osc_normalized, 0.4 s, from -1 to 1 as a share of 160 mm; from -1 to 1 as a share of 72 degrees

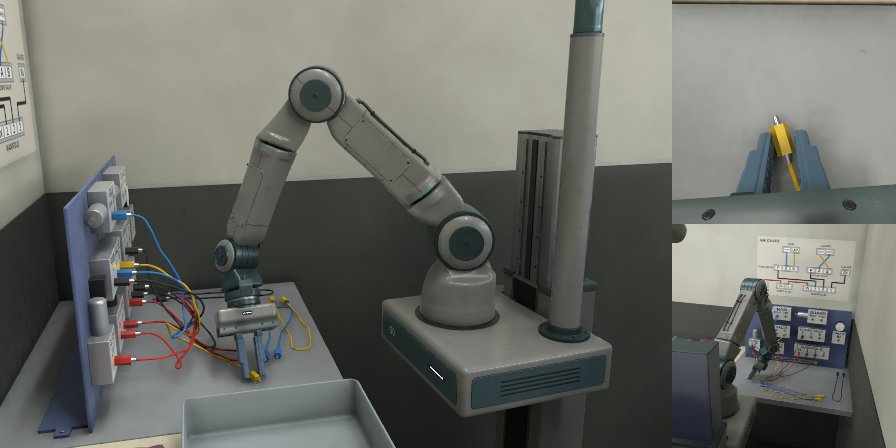R 464 -38 17, -1 49 -87, 100 3 0, 19. Base. Camera 648 1034 555, -30 -92 -23, -95 31 -1

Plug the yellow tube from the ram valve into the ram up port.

[0.001, -0.008, 0.048, 0.000, 0.000, 0.000, 1.00, 0.000, 0.000, 0.000]
